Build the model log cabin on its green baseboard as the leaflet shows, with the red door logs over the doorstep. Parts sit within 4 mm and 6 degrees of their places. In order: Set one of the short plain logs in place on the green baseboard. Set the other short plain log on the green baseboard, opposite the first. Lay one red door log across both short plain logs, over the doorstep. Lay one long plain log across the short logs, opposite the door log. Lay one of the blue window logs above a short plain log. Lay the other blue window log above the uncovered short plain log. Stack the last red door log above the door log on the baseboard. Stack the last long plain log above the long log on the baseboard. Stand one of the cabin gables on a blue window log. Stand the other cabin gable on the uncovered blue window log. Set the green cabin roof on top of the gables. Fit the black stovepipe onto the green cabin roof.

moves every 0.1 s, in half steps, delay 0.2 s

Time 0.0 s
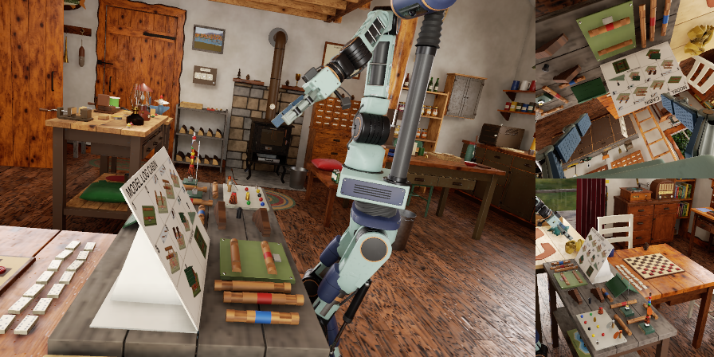C513 R515522499435573479514484402138e595433587

hold
B501500505
B505499517
B509499533
B513498548
B516498559
B518498565
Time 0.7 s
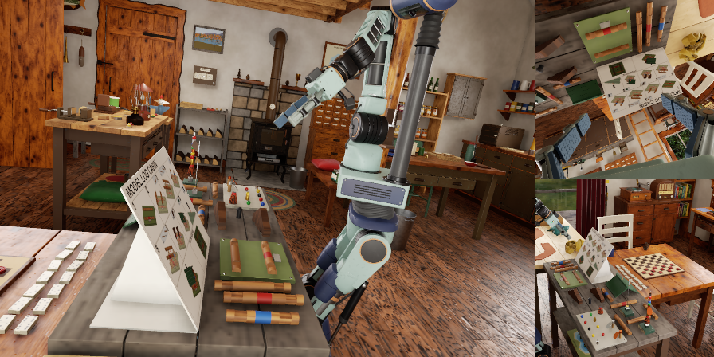C513 R518521495436573475519484403138e593433587

B518499567
B517499563
B514498554
B511498542
B507499528
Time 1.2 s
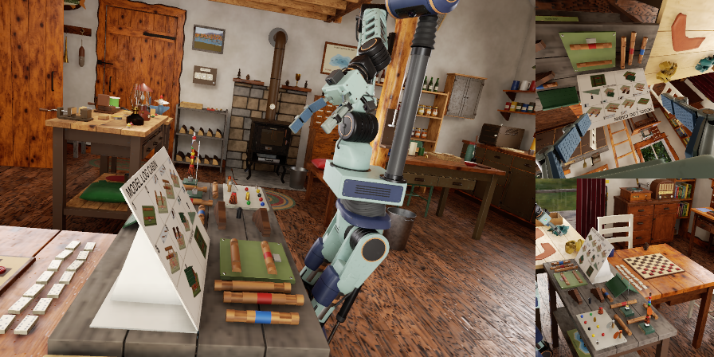C513 R532522479444573461542484411138e583433586

B503500512
hold
hold
hold
hold
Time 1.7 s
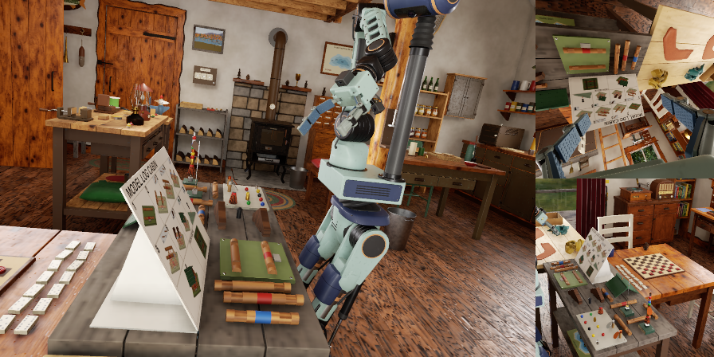C513 R539522474448573456550484415138e580433585

hold
R498500499
R492498498499498502500
R482494494499496506500
R473490491498494508500
R466488487497494510500
R460486486498492511500
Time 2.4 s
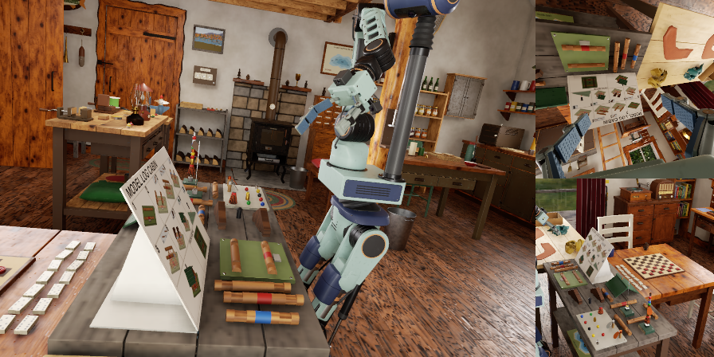C513 R537521474448572455551484415138e580433585

R453484486499488513500
R445484486497486517500
R442484489499484518500
R440484492501482519500
R436486495502482520500
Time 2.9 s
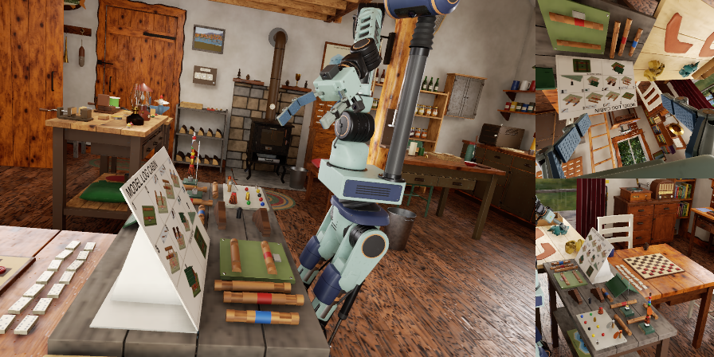C513 R525517470444565448561490421138e581433584

R436490499507480520500
R436496506508478521500
R438502515511476520500
R440510523515474518500
R444516528518474517500
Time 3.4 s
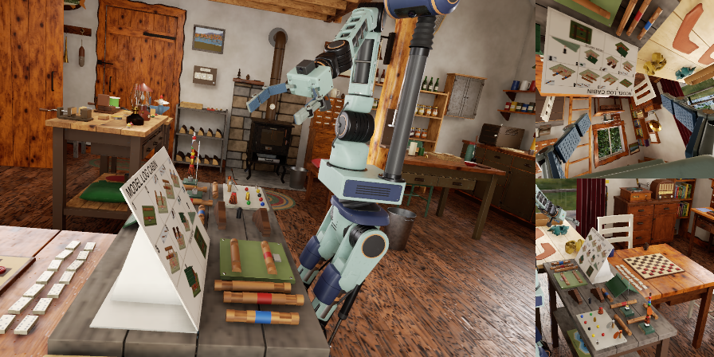C513 R507514469443557440575506434138e581433581

R446520533520472517500
R443516534521470515500e485502482
R439514533522470513500e474504480
R425516544530466513500e464506474
R409526565538464511500e454510468
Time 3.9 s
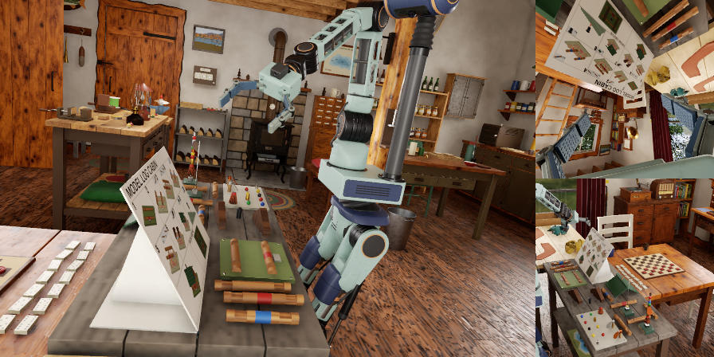C513 R492518476450559436586528458138e580433576

R408536590543468507500e449510472
R423538603543476502500e453510482
R436538616543484498500e456512488
R437542635544488493500e453512493
R440542653546492490500e452512499
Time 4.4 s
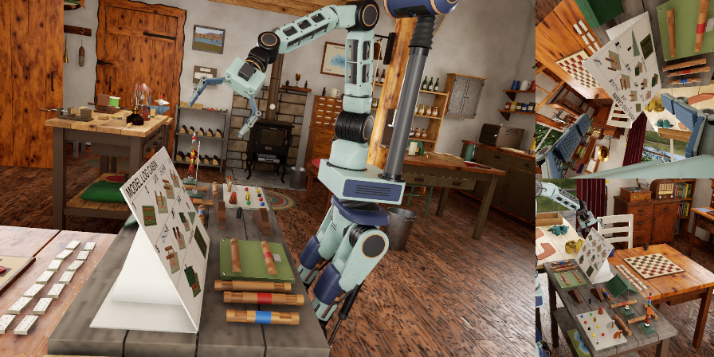C513 R472526494462576446591542495138e569436570

R449536665547496488500e453512505
R459528673547500488500e455514509
R468518673543504486500e459514511
R475512673541506485500e461514514
R483504667540508487500e463512515
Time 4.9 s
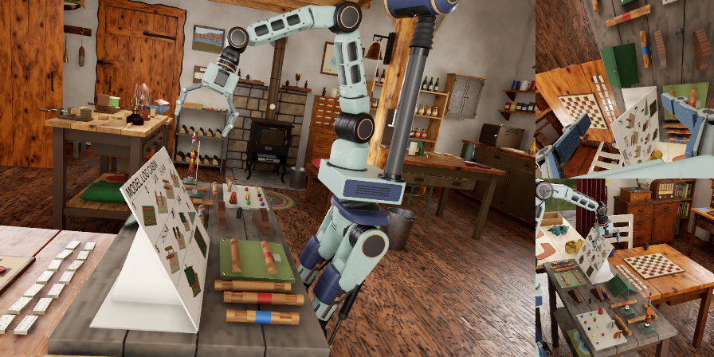C513 R457536536474595481594530517138e556439571

R490498654538510487500e469510517
R498492638533510487500e471510518
R502490622529510487500e475510515
R505488605525510489500e480510514
R505488582520508493500e486508512
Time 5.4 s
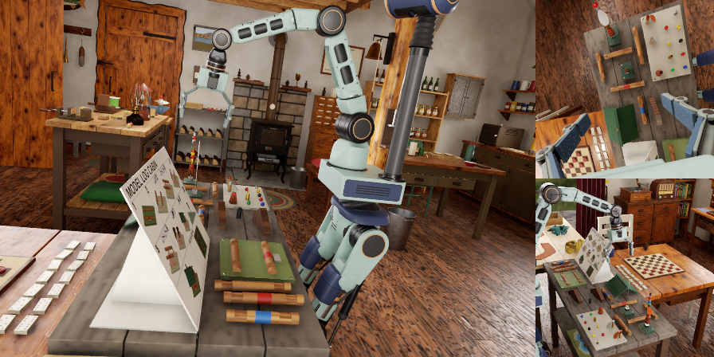C513 R453536581487598516598510517138e546442576

R506490561515506495500e489506510
R505492542510504494500
R501496522
hold
R500500500502500501500
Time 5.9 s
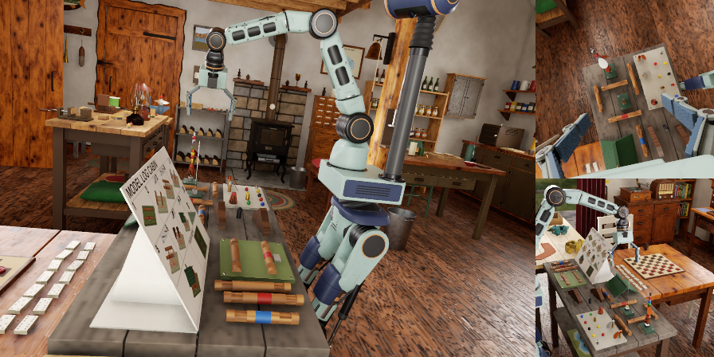C513 R454534602496594533599500511138e542444579

hold
hold
R479510497500500500460
R454520496500500500460
R427532499500500500460
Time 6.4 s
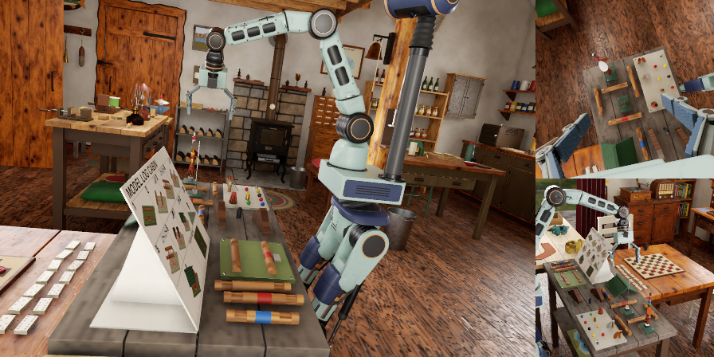C513 R454533603496594534599500511138e542444579

R409538500500500500460
R405544500500500500460
R406550498501500503460
R414558493501500503466
R424568488
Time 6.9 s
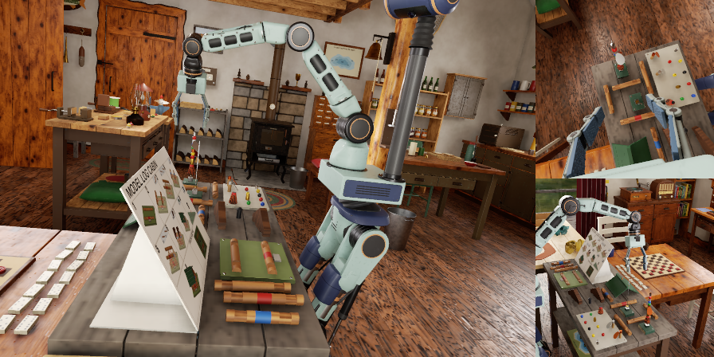C513 R434542602498594534599499511084e522459578

R442584492
R463596499
R480602511
R488602521
R493598528
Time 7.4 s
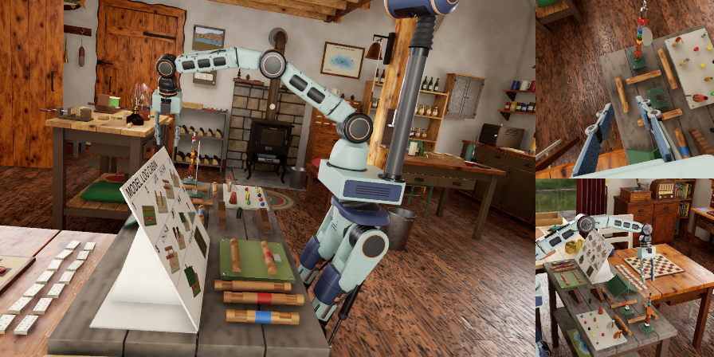C513 R417563601497594534599499510050e505482578

R495590527
R497568521
R500548516
R499522509
hold
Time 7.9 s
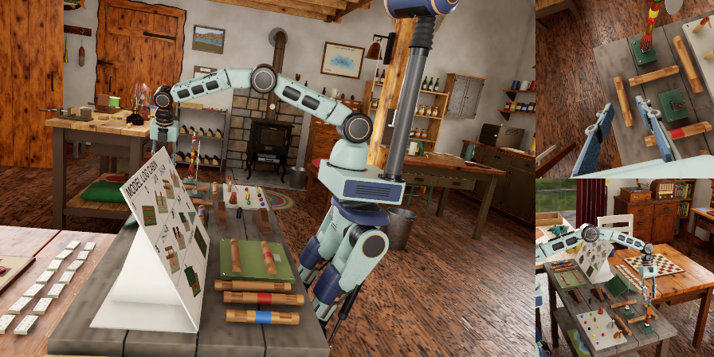C513 R414588607497594534599499511050e500494580

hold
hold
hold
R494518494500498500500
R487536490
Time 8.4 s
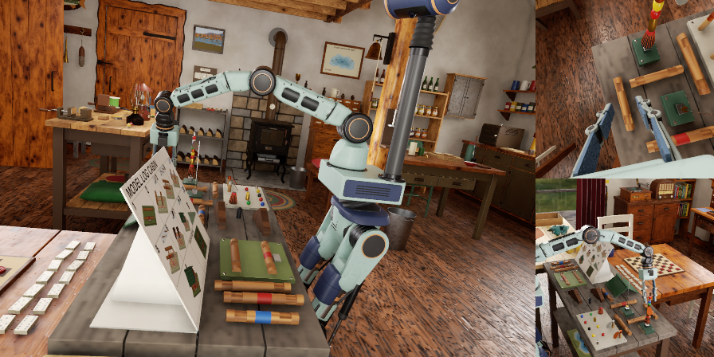C513 R414591608496594534599500511050e500495581

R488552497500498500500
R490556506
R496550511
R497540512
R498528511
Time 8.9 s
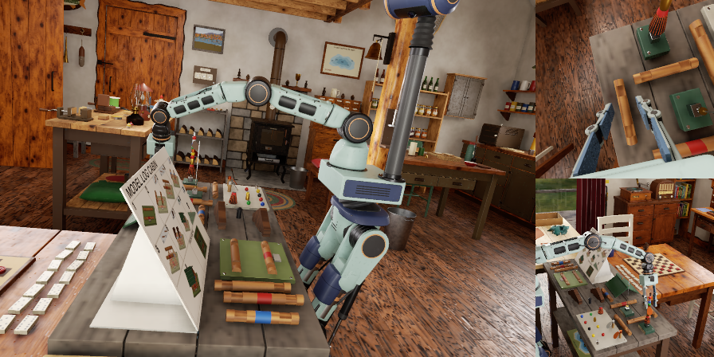C513 R412603608496594534599500512050e497504581

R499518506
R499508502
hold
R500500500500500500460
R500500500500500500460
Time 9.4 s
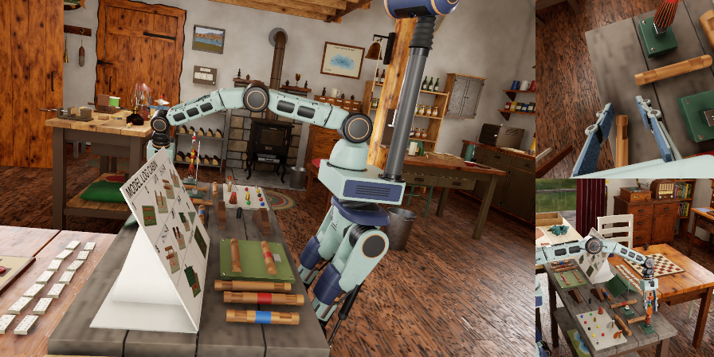C513 R412608610496594534599500512050e496510582

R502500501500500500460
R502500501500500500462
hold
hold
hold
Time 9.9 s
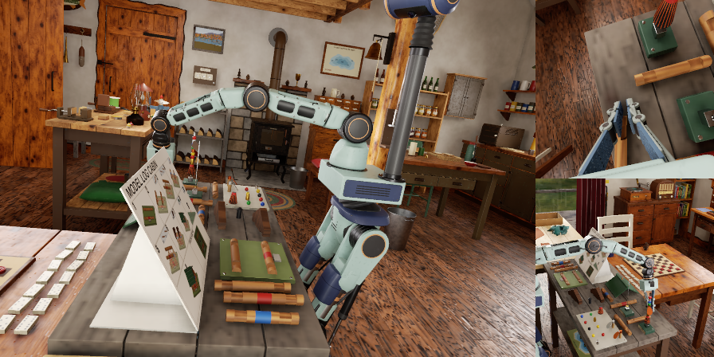C513 R412608610496594534599500512005e496509582

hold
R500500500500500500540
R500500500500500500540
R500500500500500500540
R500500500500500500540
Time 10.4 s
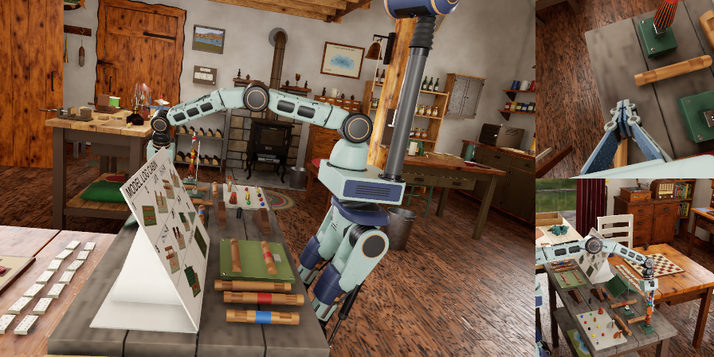C513 R412608610496594534599500512000e496509582

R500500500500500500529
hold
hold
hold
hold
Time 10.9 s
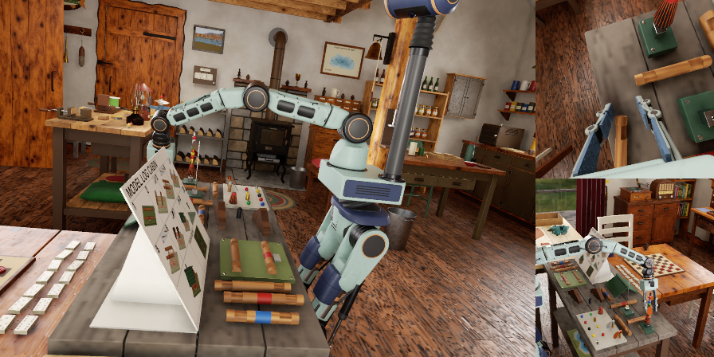C513 R412608610496594534599500512050e496509582

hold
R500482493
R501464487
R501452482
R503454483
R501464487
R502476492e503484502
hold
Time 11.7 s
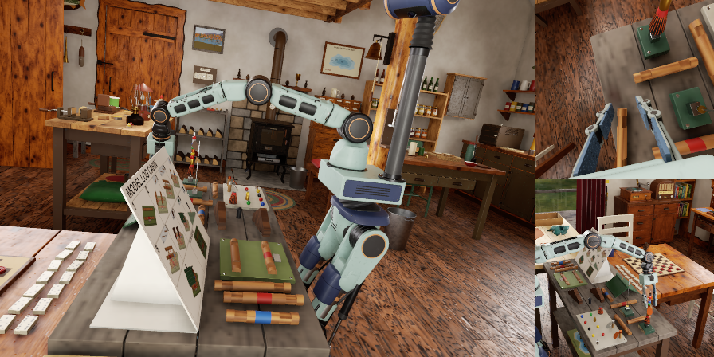C513 R412599607496594534599500512050e498503580

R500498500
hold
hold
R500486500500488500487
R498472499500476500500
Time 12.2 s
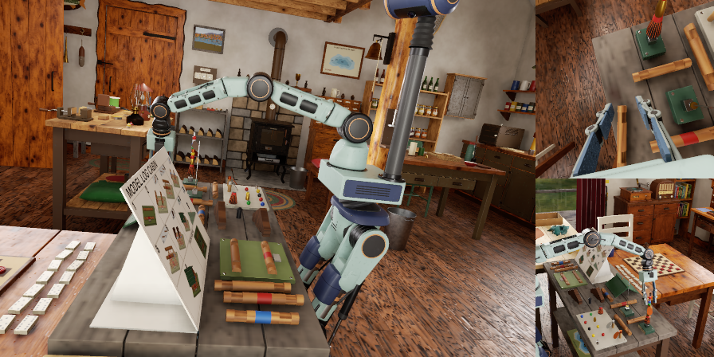C513 R412596606496594534599500512050e498500580

R498466499498464499500
R498470499499452497500
R498472499499446497500
R498472496499444497500
R497472498499446497500
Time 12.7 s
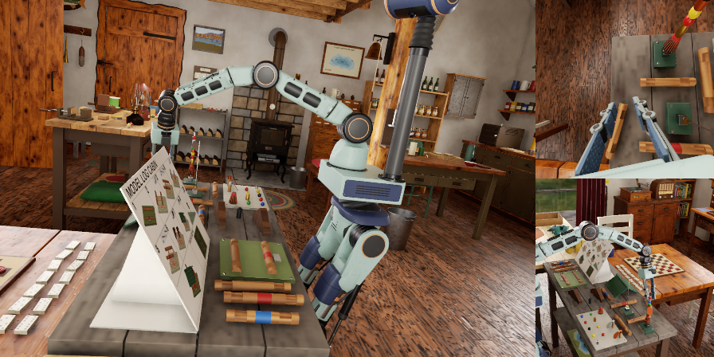C513 R412589605486594531590499543037e502490582

R494472494499446497500
R494474494499446497500
R493474491499446497500
R492476490499446497500
R488478488501444498500
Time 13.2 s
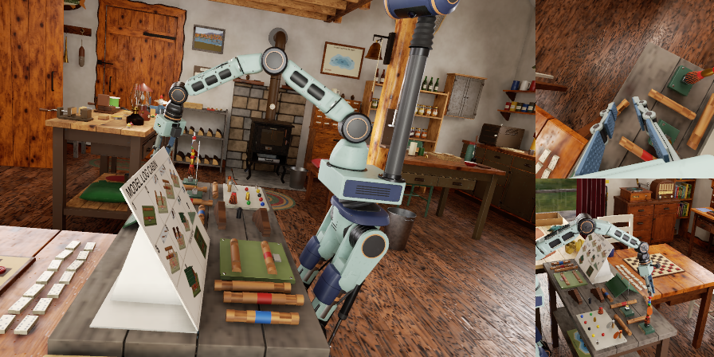C513 R411582604476595522561497580037e507478589

R485482486501446498500
R482486483499446497500
R481494482499446497500
R479502481501444498500
R481510482503444499500e489532535
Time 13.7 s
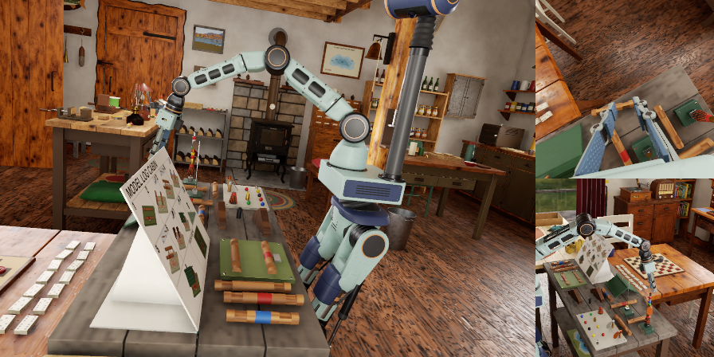C513 R407576600470595506508496600037e510476599

R484516484503444499500
R489520487501446498500
R494524487500446500500
R501526491502446501500
R508526495502444501500
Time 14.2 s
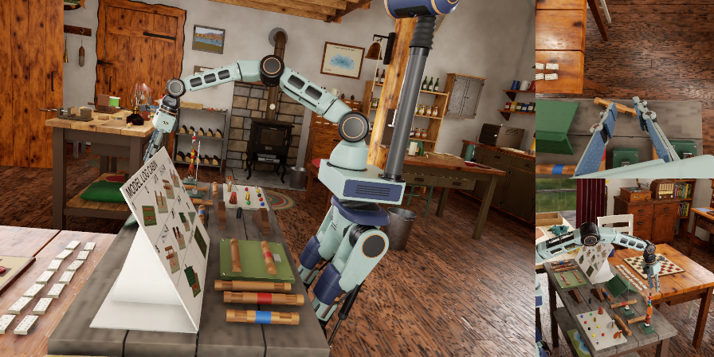C513 R402580596472596493456494590037e506485607

R512524495502444501500
R513524498502446501500
R514524496502446501500
R515524497503446499500
R514524496502446501500
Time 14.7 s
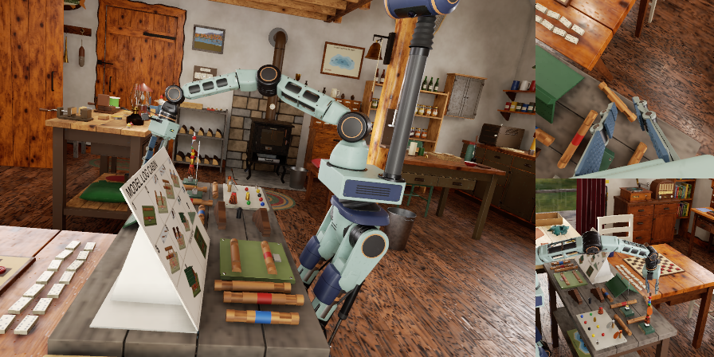C513 R405587594479596482417492556037e505494614

R512526495502450501500
R508526495502464501500
R504524493500478500500
R502516497500490500500
hold
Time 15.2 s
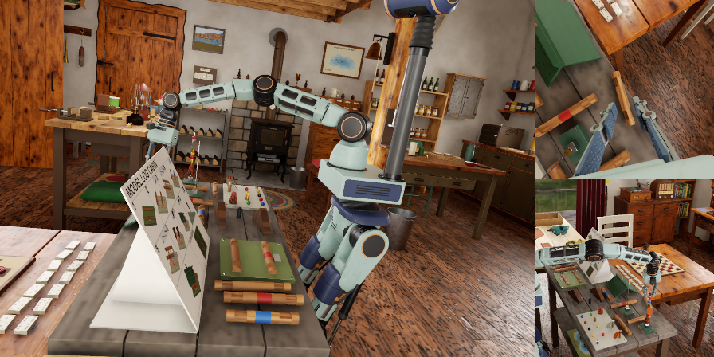C513 R408594593487596476402491516037e503504615

hold
R500500500500500500500
R500500500
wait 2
R500514496
R499528490
R498540487
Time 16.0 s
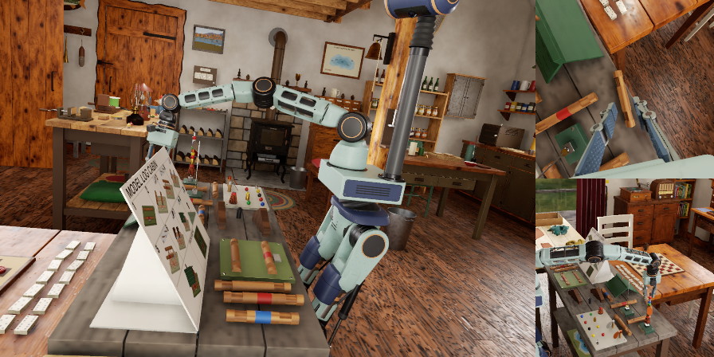C513 R408595593488596476401491514037e502506615

R494542490
R495538492
R495530492
R499520495502502501500
R499512497
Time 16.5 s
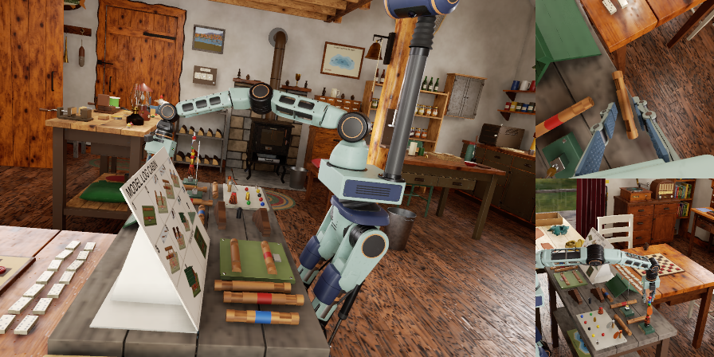C513 R408605590488596475401492514037e500512613

R498506499500500500500
hold
hold
R503500499500500500463
hold
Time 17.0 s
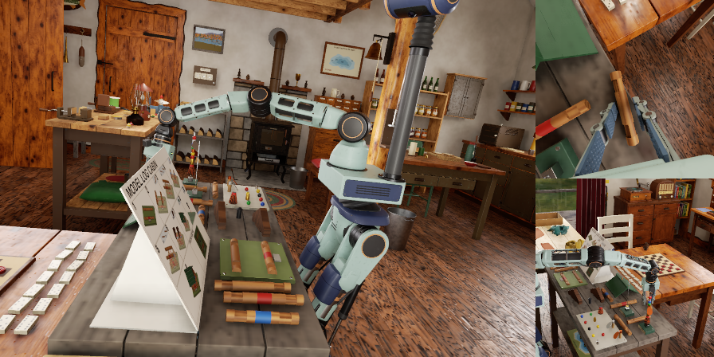C513 R407608589488596476401491514037e499514611

hold
hold
hold
hold
hold
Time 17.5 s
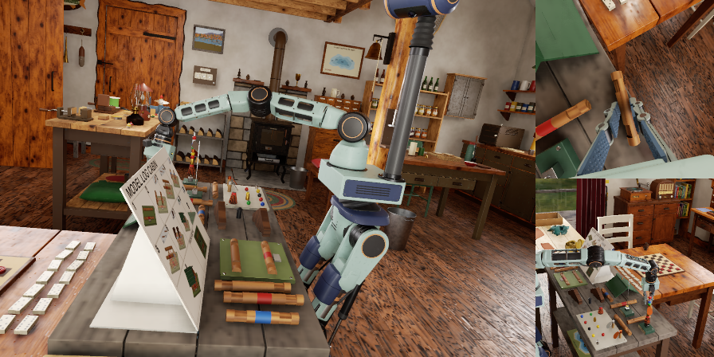C513 R407608589488596476401491514023e500514612

hold
R500474500
R500446500
R503416499
R509404493500504500500
R524406479500512500500e528416516
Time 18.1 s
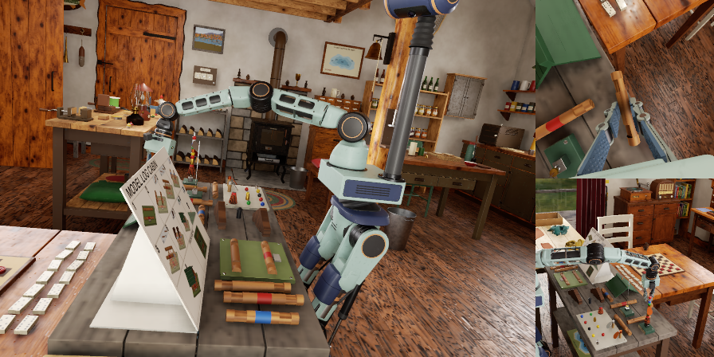C513 R407600589488596476401491514022e500510612

R543420463498518499500
R559440447498524499500
R570460437501528498500
R577478432501530498500
R580490431499530497500
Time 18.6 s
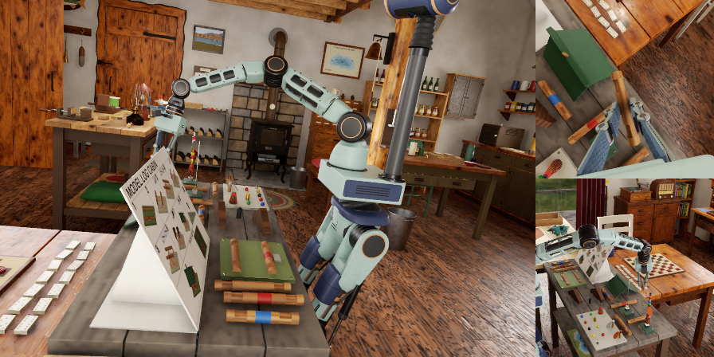C513 R416580582484596478404490527022e509485615

R580498431499528497500
R578502430499528497500
R579504428499530497500
R579506428501530498500
R577506432500530500500
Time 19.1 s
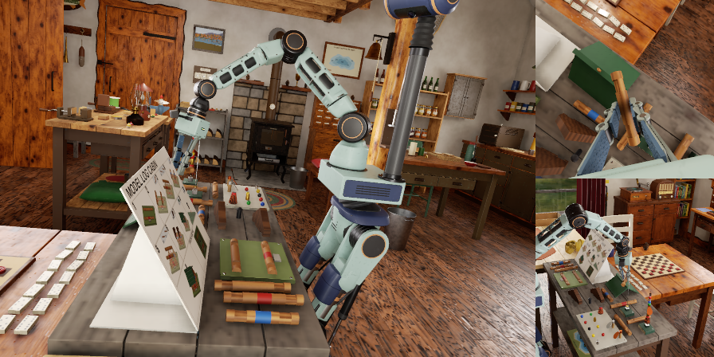C513 R437577563478596483416491553022e521463605

R578508430500530500500
R576510431501528498500
R574510430499530497500
R577510429498530499500
R577508429500530500500
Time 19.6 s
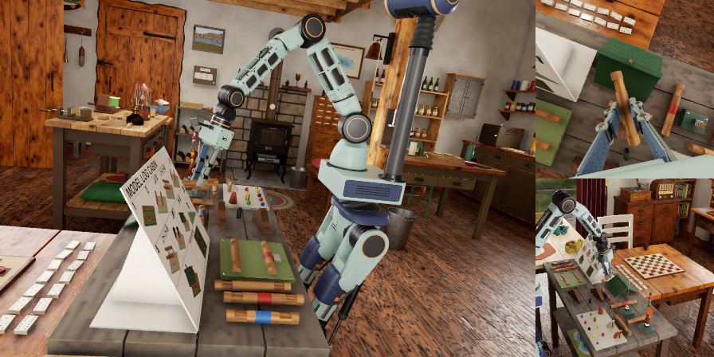C513 R459579543474596489434491574022e532451584

R576508426501530498500
R576510426501530498500
R576510426500530500500
R576508426500530500500
R573512427500528500500
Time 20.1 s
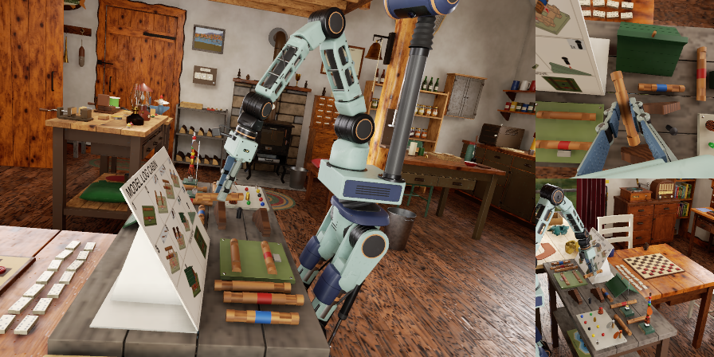C513 R482582521473596497460491591022e543447562

R570518428500528500500
R568530431500524500500e520520438
R561540440500520500500e514526441
R540546459498512499500
R519542479
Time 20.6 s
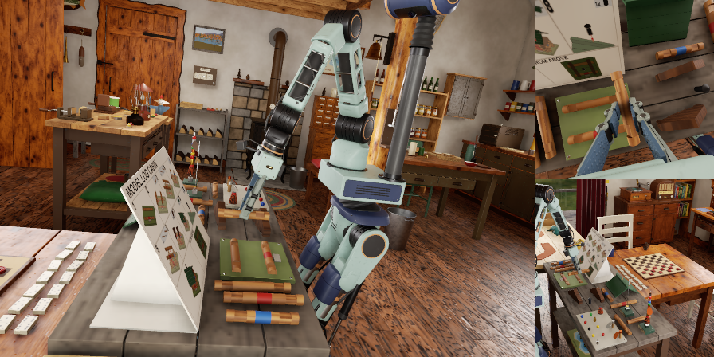C513 R502587502473596505484491598022e553450544

R506524494
hold
hold
hold
hold
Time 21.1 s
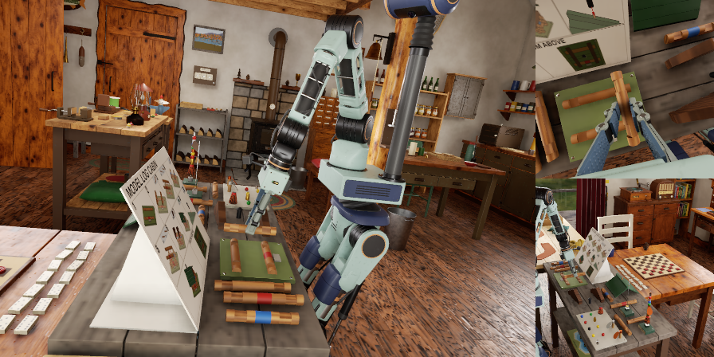C513 R506594498473596505488492599022e553455536

R504512498
R508526498
R508532498
R506532497499500502500
R503528499
R502522501
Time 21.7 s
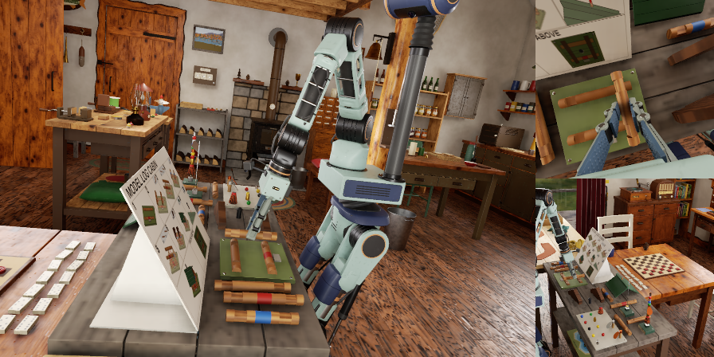C513 R508599497473596505488491599022e553457533

R499516502
R500512500
hold
hold
R500498500
